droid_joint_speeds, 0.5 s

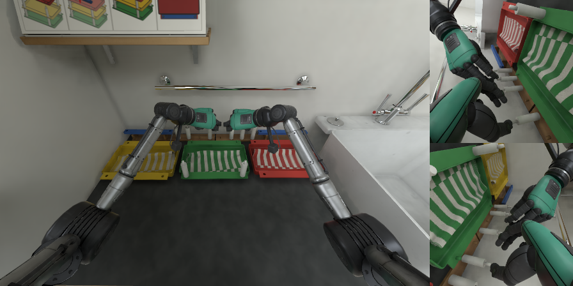R joints 45 17 -20 91 51 -66 -82, 657 -90 139, 70 1 -71, 0 100 2, 32, tips 15 23 124, 24 70 125, 7 70 125, -10 40 66, -21 39 60. L joints 49 13 -27 88 47 -65 -75, 658 31 139, 68 -1 -73, 0 100 -2, 31, tips 15 -24 124, 24 -70 125, 7 -70 125, -10 -40 66, -21 -39 59. Torso joints 199. Base. Head 0 33. Camera 168 0 511, 73 0 -69, 0 -100 0

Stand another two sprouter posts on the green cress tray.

[0.17, -0.11, -0.03, -0.44, 0.05, 0.14, -0.22, 0.72, 0.001, 0.006, 0.000, -0.001, -0.005, 0.000, -0.002, -0.005, -0.001, 0.000, 0.001, 0.000, 0.000, 0.001, 0.000, 0.19, -0.02, -0.16, -0.41, 0.13, 0.26, -0.14, 0.69, 0.000, 0.002, -0.001, 0.000, 0.001, 0.000, 0.002, 0.003, 0.001, 0.000, -0.001, 0.000, 0.002, 0.000, -0.001, -0.001, 0.000, 0.000, 0.000, 0.00, 0.00]
